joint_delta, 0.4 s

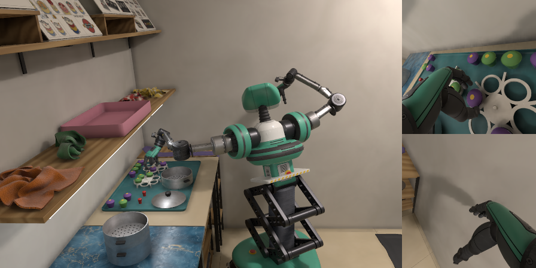R joints 45 110 19 117 111 -87 32, 418 -325 344, 1 0 -100, 100 0 1, 96, tips 15 -12 123, 21 106 124, 4 106 125, -13 107 122, -28 104 102. L joints 95 77 -75 84 52 -104 107, 512 597 50, 1 0 -100, 27 -96 0, 50, tips 15 -14 124, 24 -79 126, 7 -78 125, -10 -41 60, -22 -41 54. Torso joints 106. Base. Camera -1439 1052 885, 88 -36 -31, -41 -91 -8

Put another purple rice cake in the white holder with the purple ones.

L520468523335460556371504t500501500i500498500m500497500r500501505l501501505 B500500500
